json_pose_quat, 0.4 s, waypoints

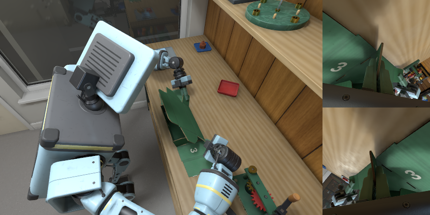R 583 -137 44, 6 71 -70, -65 -50 -57, 3. L 583 158 44, 7 -71 -70, 66 -50 57, 3. Base. Camera 294 -489 816, 14 62 -77, 97 -26 -4
{"right": {"position": [0.583, -0.137, 0.044], "rotation": [0.374, -0.859, 0.333, 0.109], "gripper": 0.003}, "left": {"position": [0.583, 0.158, 0.044], "rotation": [0.373, 0.858, 0.337, -0.108], "gripper": 0.003}, "base": [0.000, 0.000, 0.000]}

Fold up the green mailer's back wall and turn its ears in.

{"right": {"position": [0.572, -0.134, 0.042], "rotation": [0.398, -0.891, 0.217, 0.019], "gripper": 0.000}, "left": {"position": [0.572, 0.155, 0.041], "rotation": [0.394, 0.891, 0.224, -0.019], "gripper": 0.000}}
